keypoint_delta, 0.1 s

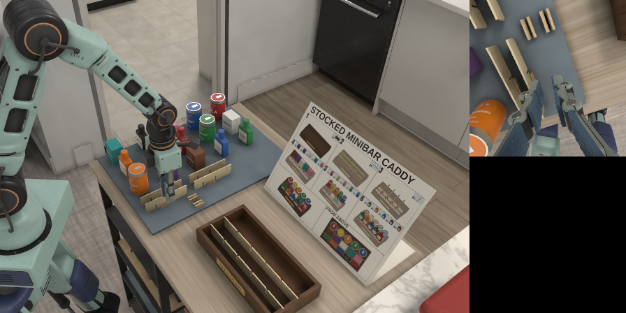R -165 946 891, 0 100 0, 50 0 -87, 16. Base. Camera 1909, 1 67 74, 100 -2 0

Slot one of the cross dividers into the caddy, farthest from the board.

R483503517495500498501500502 B500500500
